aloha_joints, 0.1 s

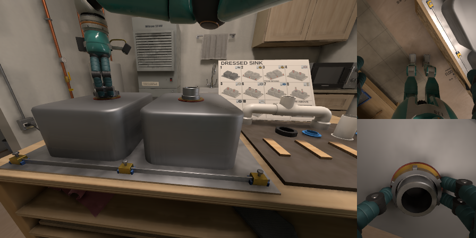R joints 97 47 -65 66 -89 98 60, 591 -185 152, 0 1 -100, -94 35 0, 57, tips 0 -38 146, 12 37 146, -12 36 147. L joints 122 46 -66 77 -68 111 -25, 468 71 349, 0 0 -100, 0 -100 0, 126, tips 0 75 145, 12 -74 147, -12 -74 147. Torso joints 466. Base. Head -46 20. Camera 172 -67 196, 65 -67 -34, -72 -70 0
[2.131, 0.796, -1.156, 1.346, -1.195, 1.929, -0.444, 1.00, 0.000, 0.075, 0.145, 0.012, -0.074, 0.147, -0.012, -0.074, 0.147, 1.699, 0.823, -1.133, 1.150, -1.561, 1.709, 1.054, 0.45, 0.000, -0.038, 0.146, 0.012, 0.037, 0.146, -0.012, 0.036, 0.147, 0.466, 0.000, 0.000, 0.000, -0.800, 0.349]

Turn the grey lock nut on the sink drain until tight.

[2.130, 0.798, -1.156, 1.347, -1.195, 1.929, -0.445, 1.00, 0.000, 0.075, 0.145, 0.012, -0.074, 0.147, -0.012, -0.074, 0.147, 1.700, 0.823, -1.135, 1.158, -1.564, 1.705, 1.541, 0.33, 0.000, -0.026, 0.144, 0.012, 0.029, 0.145, -0.012, 0.026, 0.145, 0.466, 0.000, 0.000, 0.000, -0.800, 0.348]
